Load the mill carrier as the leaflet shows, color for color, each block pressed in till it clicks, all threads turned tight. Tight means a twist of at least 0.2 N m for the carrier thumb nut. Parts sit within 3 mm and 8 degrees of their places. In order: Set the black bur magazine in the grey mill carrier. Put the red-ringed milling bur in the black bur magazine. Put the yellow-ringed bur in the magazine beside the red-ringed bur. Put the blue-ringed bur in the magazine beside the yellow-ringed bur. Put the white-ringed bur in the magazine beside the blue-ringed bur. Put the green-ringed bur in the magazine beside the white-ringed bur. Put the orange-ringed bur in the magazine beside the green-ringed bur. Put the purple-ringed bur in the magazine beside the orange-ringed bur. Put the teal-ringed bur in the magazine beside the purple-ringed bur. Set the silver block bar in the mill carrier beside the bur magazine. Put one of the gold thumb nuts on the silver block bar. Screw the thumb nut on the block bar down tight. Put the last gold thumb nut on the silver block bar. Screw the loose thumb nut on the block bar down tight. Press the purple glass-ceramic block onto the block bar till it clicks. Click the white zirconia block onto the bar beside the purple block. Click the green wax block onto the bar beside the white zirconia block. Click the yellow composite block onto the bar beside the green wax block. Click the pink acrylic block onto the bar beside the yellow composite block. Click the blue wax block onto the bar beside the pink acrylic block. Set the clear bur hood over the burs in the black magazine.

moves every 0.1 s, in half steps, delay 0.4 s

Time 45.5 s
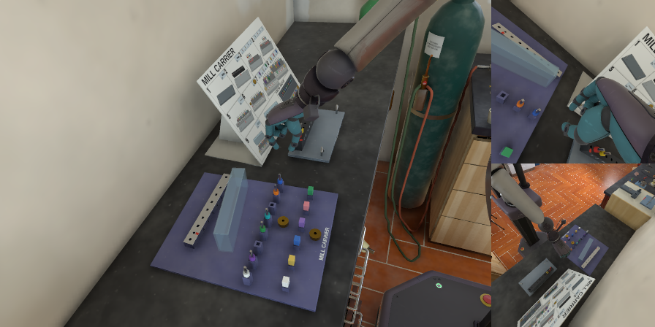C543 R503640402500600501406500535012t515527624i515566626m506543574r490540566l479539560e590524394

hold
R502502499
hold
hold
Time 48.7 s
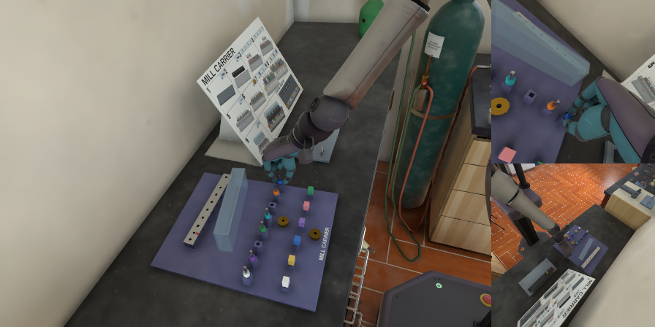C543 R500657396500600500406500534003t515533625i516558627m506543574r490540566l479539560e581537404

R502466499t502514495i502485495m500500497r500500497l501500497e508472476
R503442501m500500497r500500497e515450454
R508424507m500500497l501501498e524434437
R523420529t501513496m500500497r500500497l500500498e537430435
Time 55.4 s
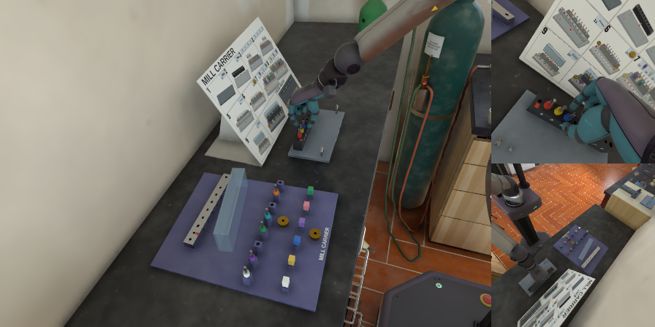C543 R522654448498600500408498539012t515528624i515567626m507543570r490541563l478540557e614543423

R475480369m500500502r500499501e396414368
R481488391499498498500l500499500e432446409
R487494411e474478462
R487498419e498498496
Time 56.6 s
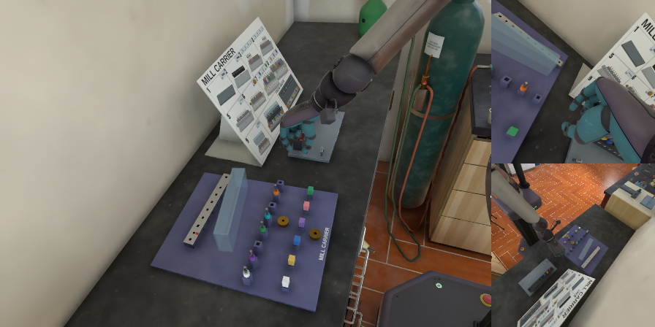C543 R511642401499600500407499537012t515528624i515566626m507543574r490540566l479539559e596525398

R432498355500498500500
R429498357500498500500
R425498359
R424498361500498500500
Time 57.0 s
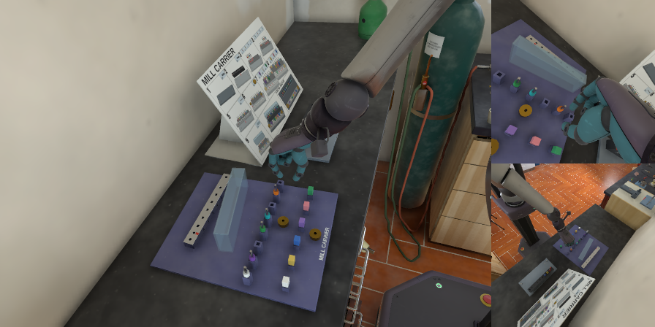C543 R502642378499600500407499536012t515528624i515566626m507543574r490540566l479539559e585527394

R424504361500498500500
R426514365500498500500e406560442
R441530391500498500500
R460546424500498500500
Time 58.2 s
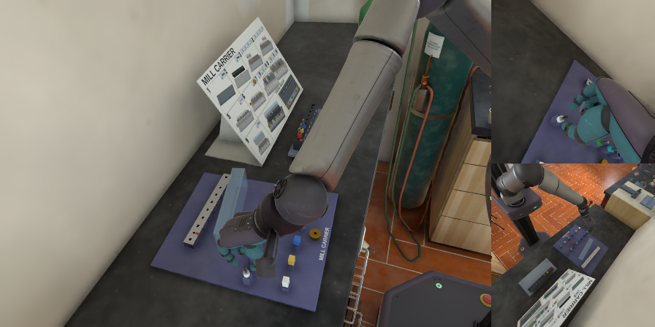C543 R477649333500600501406500534012t515528624i515566626m507543574r490540566l479539559e554544377

R504498503
hold
hold
R504498503
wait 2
R503510501
R503522501
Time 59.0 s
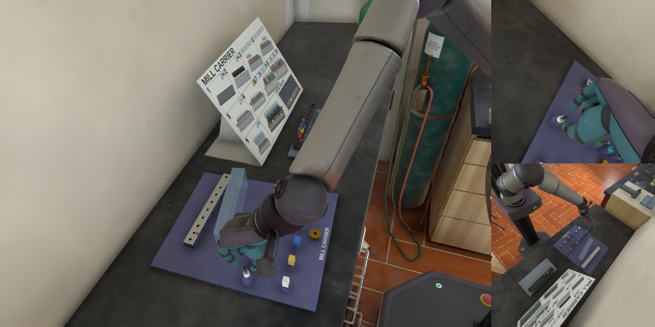C543 R477649334500600500406500534012t515528624i515566626m507543574r490540566l479539559e554544377

R503534501
R504538503
R504534503
R503528501
R503518501
hold
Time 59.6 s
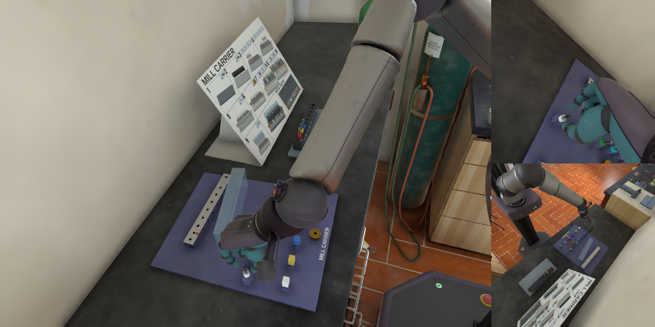C543 R477653334500600500406500534012t515528624i515566626m507543574r490540566l479539559e553547377

hold
hold
hold
Rt500505500i501494500
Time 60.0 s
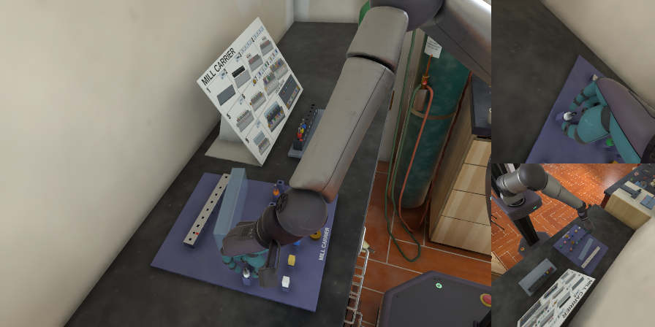C543 R477657334500600500406500534012t515528624i515566626m507543574r490540566l479539559e551549376

hold
Rt500505500i501494500
Rt499504500i500494500
Rt500504500i500495500
Rt500501499i500498499
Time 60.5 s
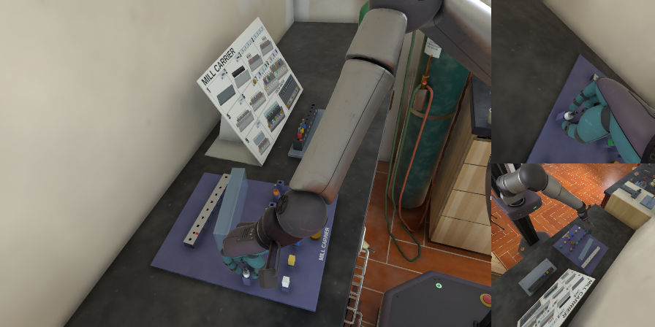C543 R477658334500600500406500534006t515531624i516562626m507543574r490540566l479539559e551549376

Rt501505498i501494497m500500499r500500499
Rt501510497i502489496m500500497r500500497l501501498
Rt501513496i502487496
Ri502488496m500500497r500500497l501500497
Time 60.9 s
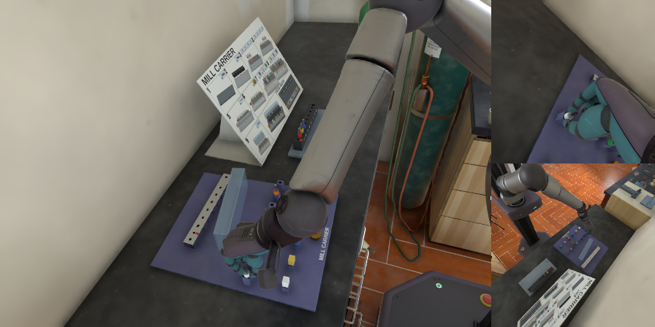C543 R477657334500600500406500534002t515533625i516559626m507543574r490540566l479539559e551549376

R503486501m500500497r500500497l500500498
R503466501t501508498i501492497m500500497r500500497l500500498
R504442503t501505499i501495499m500500497r500500497l500500498
R505420506m500500497l500501498
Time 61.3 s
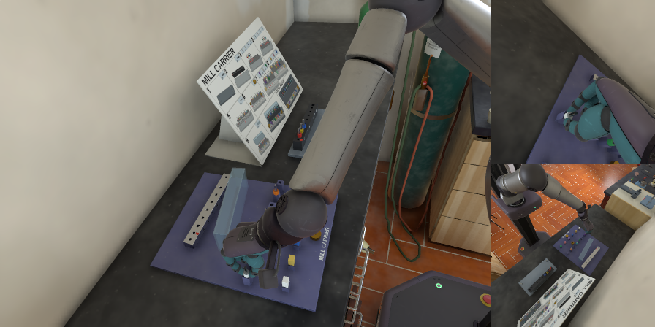C543 R477658334500600500406500534001t515535624i516557625m507543571r490540563l479539557e551549376

R513410527r500501498
R526408561i501494498m500501499l500501499
R539420597500502500500
R551438624e595442564
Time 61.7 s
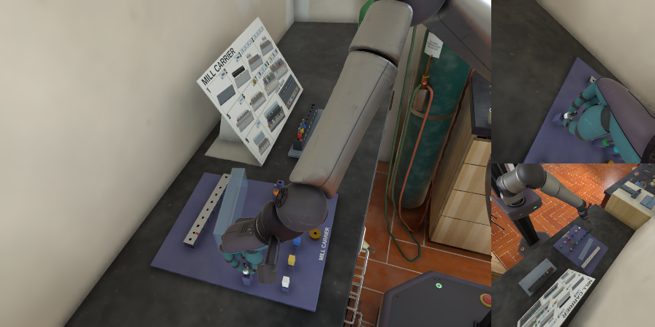C543 R478651334500600500406500534002t515534624i516558626m507544567r490540560l479540554e554545377

R558456639
R562470646498502501500
R561476648
R561480648
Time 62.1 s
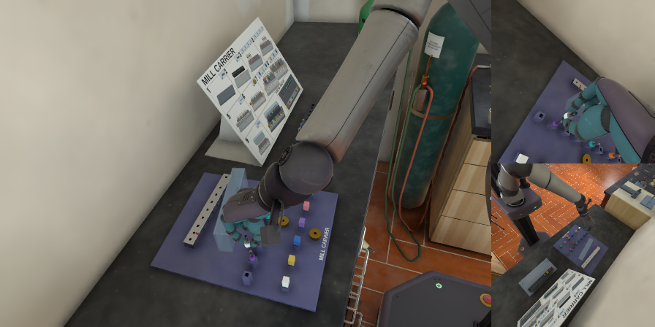C543 R482638346499600501406499535002t515534624i516558626m507544566r490541559l478541553e566535383

R562480650500502500500
R562480650
R563480649
R562480650500502500500
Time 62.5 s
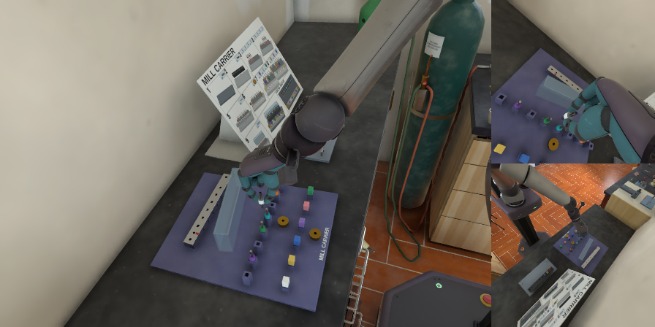C543 R491634368499600500406499535002t515534624i516558626m507544566r490541559l478541553e581528392

R562480650
R561480648
R561480648500502500500
R561480648
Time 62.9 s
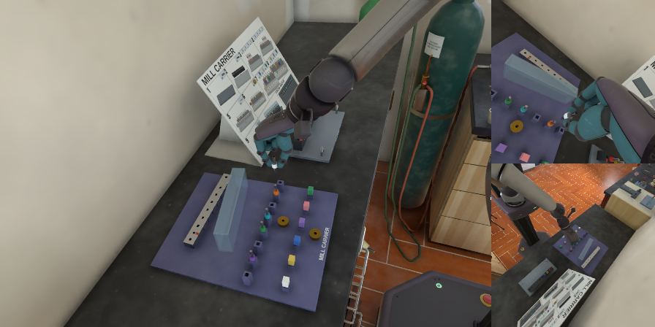C543 R500631391499600500407499536002t515534624i516558626m507544566r490541559l478541553e595524397

R562482650501502502500
R562488650
R563500649501502502500
R560518647
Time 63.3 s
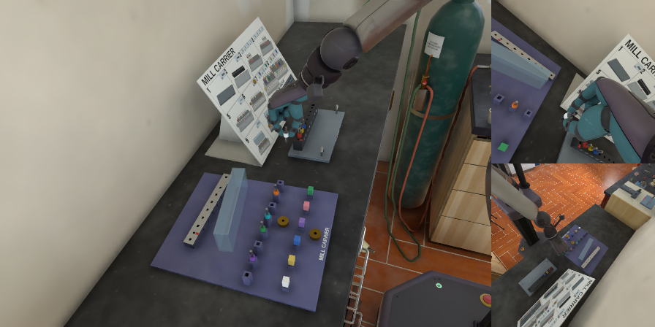C543 R509628414499600500407499537002t515534624i516558626m507544566r490541559l478541553e609526406

R555546633
R548578615500502500500e538584562
R537596582t501506498r500501500e513572549
R523596551t501508498i501493498m500500499r500501499e495552534
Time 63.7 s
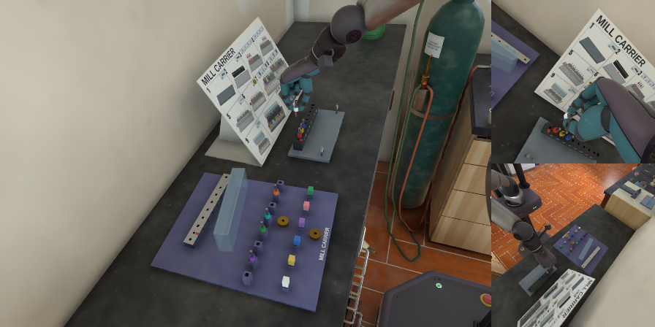C543 R518628437499600500407499538002t515534624i516558626m507544566r490541559l478541553e623536417

R512576523t501509497i501492497m500500498l500501499e487534522
R505546506501500502500t501510497i501490497r499501498e487518511
Rt501506498i501494498
Rt500505499i501495498r500501500
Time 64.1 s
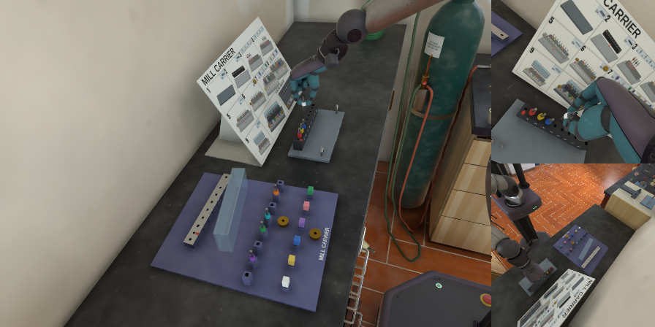C543 R524641452499600499408499539002t515534624i516558626m507545566r490542558l478541553e627548426

Rm500500501r500500501l501499501
hold
hold
hold
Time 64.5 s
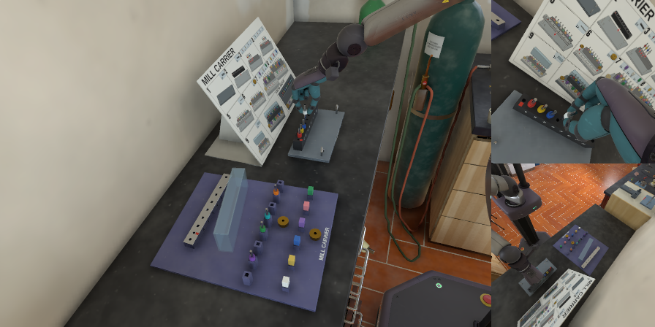C543 R524647453498600499408498539002t515534624i516558626m507545564r490542557l478542552e626550427

hold
R501498497
R500498496
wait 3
R502500499
R502504499
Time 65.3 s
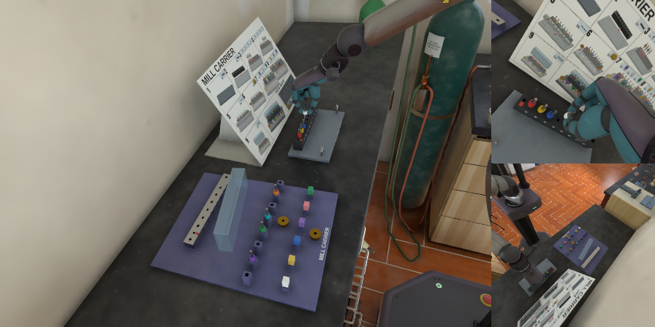C543 R524647453498600500408498539002t515534624i516558625m507545565r490542558l479541553e626550427

R502506499
R500508500
R499506498
R501506497
R501504497
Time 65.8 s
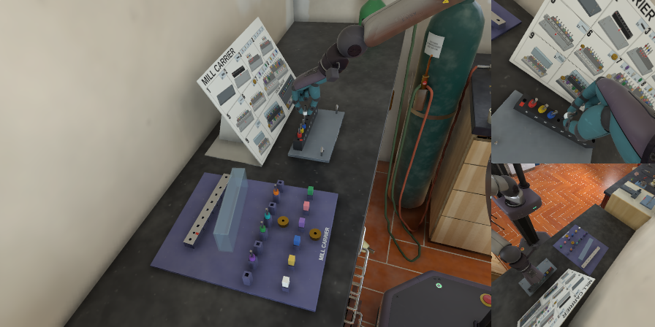C543 R524647453498600500408498539002t515534624i516558625m507545565r490542558l479541553e626550427

R501504497
R501504497
R501506497
R501508497
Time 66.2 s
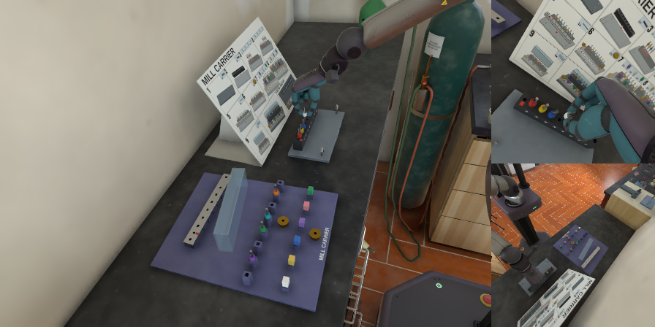C543 R524648453498600500408498539002t515534624i516558625m507545565r490542558l479541553e625551427

R501512497
R502514499
R502514499
R502514499
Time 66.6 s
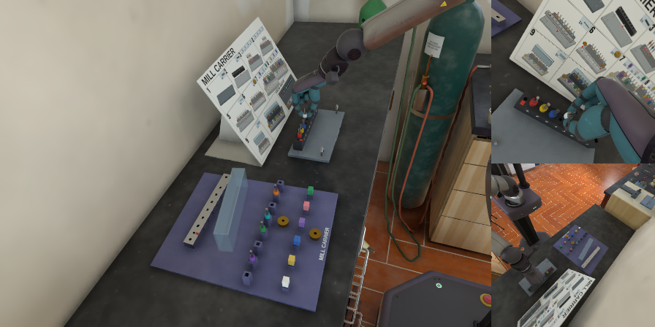C543 R524650453498600500408498539002t515534624i516558625m507545565r490542558l479541553e625551427

R502514499
R502514499
R502514499
R501514497
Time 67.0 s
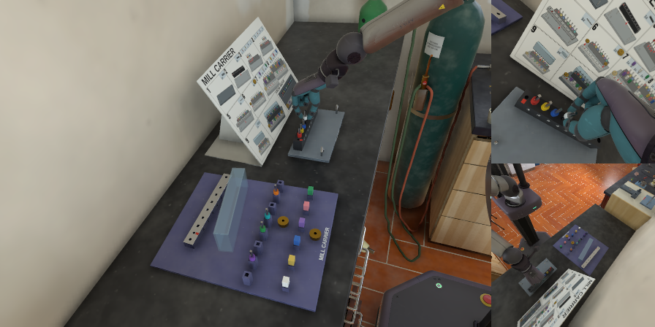C543 R524652453498600500408498539002t515534624i516558625m507545565r490542558l479541553e624552428

hold
hold
hold
hold
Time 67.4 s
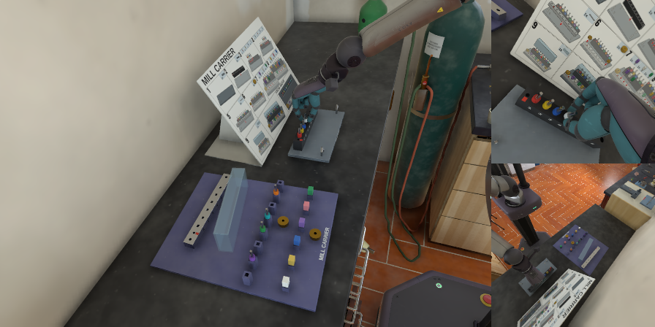C543 R524654453498600500408498539002t515534624i516558625m507545565r490542558l479541553e623553428

Rt501504499i500496499m500500501
Rt500501500i500499500m500500501
Rt500499500i500501500m500500499
Rt500497500i500503500m500500499
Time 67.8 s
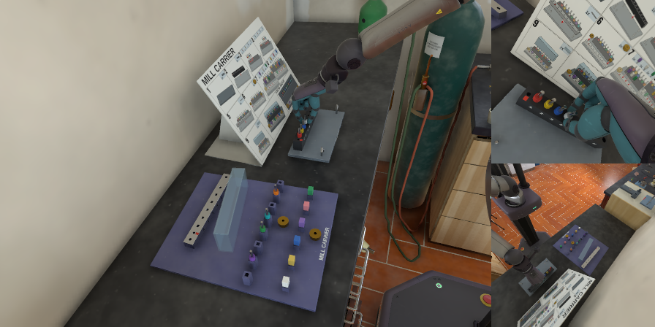C543 R524655453498600500408498539002t515534624i516558625m507545565r490542558l479541553e622553428

Rt500495500i500505500
Rt500495500i499506500m500499503r500498503l500500502
Rm500498504r500499505l500500503
Rm499500503l500500503
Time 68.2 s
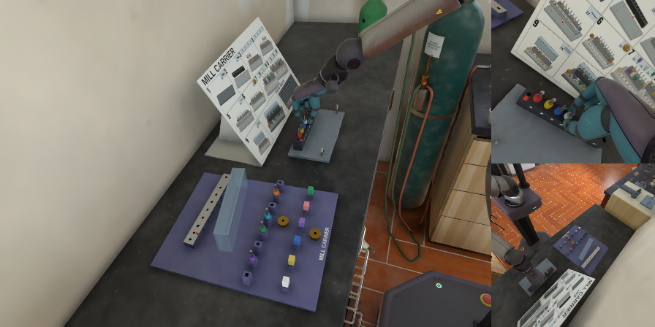C543 R524655453498600500408498539005t515532625i516560625m507545565r490542558l479541553e622553428

Rm499500502r500501503
Rm500500502r500500502l500500502
R501496497m500500502r500500502
R501476497m500500502
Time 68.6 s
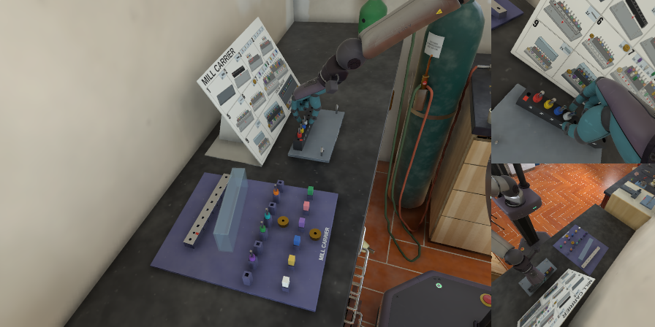C543 R524655453498600500408498539011t515528625i515565626m507543568r490541562l478541556e622553428

R500452491m500500502r500499501l500499501
R496424469m500500502r500499501e513454473
R491412437m500500502l501499501e504430458
R484420405500498500500m500500502r500500501e479412441
R479442377m500501502e458404429
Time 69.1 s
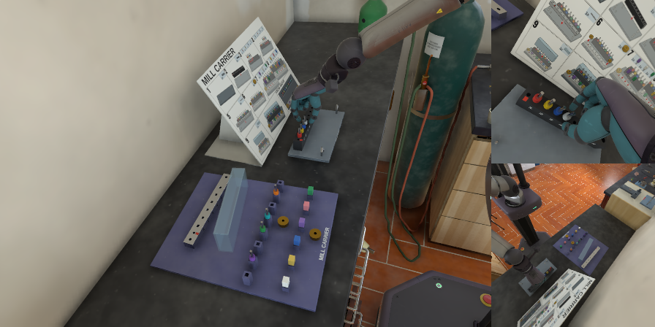C543 R524653453498600500408498539012t515528625i515566626m507543571r490541565l478540558e623552428

R475466360499498498500e434404417
R474484354501498497500e416408408
R471496352e408420405
R466500352500498500500e413442416
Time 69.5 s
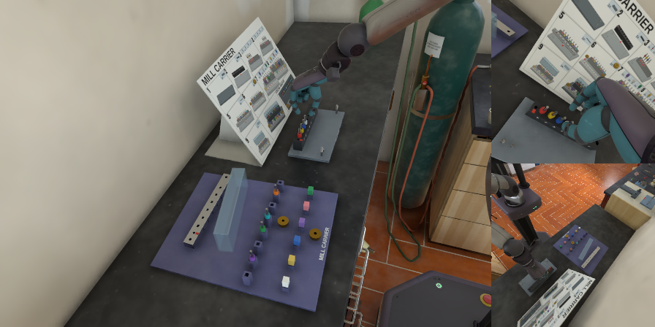C543 R522641442498600500408498538012t515528625i515566626m507543574r490540566l479539559e622540420

R460504352500498500500e426468441
R454504355e436490465
R448506360500498500500
R442504361
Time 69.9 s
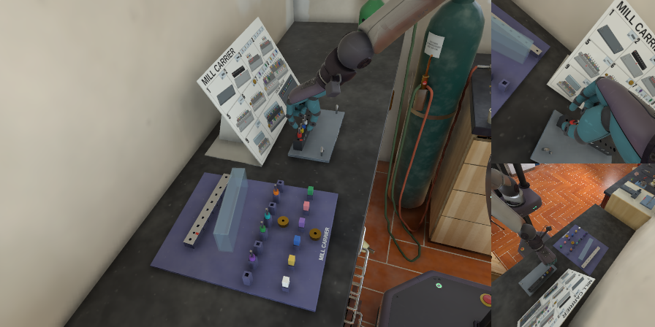C543 R517639419499600500407499537012t515528625i515566626m507544574r490540566l479539559e609527406

R434504363
R430504365500498500500e413526483
R425504368
R422506371
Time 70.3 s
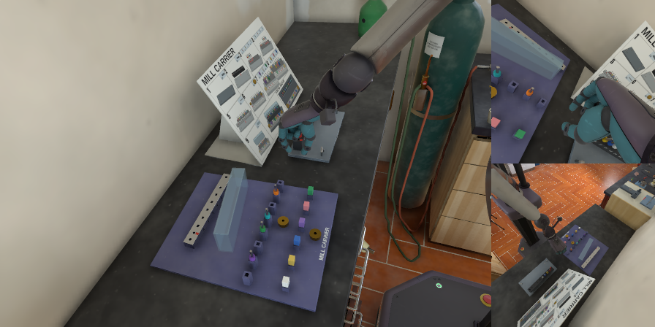C543 R509640398499600500407499536012t515528625i515566626m507544574r490540566l479539559e598526401

R424516375499498498500
R428526382
R445542409
R463550440500498500500
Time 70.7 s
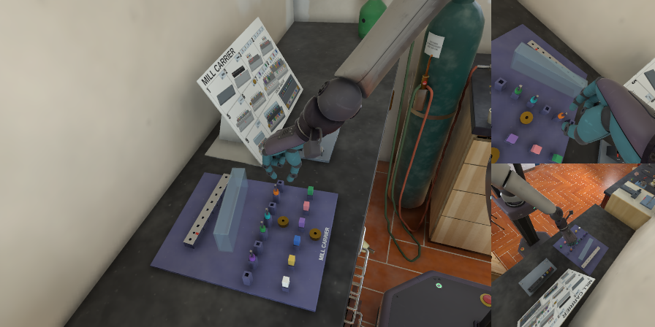C543 R498641378499600500406499535012t515528625i515566626m507544574r490540566l479539559e585530398

R483540470e456538497
R494524487
hold
hold
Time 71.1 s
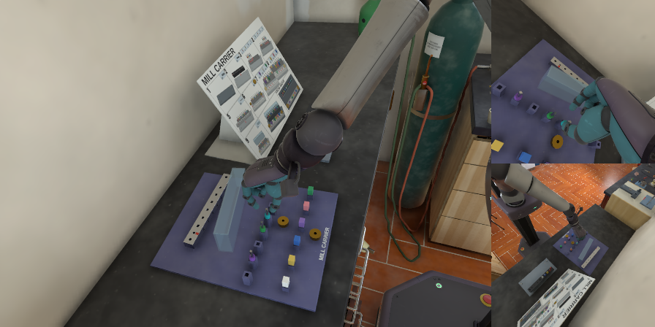C543 R488646362501600500406500535012t515528625i515566626m507544574r490540566l479539559e571537394

hold
hold
hold
hold
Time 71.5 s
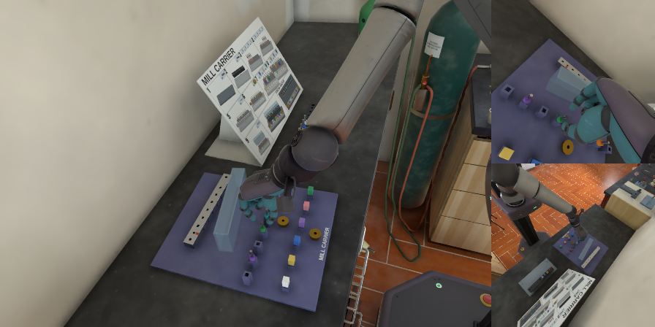C543 R487650360500600500406500534012t515528625i515566626m507544574r490540566l479539559e568540394

R504498503
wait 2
R504508503
R504520503
R504532503
R504538503
R503536501
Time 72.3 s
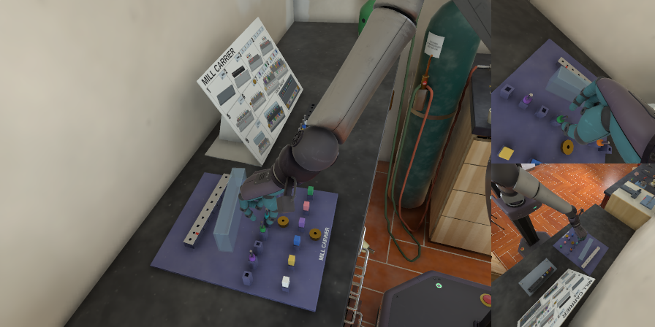C543 R487650361500600500406500534012t515528625i515566626m507544574r490540566l479539559e568540394

R503528501
R503518501
hold
hold
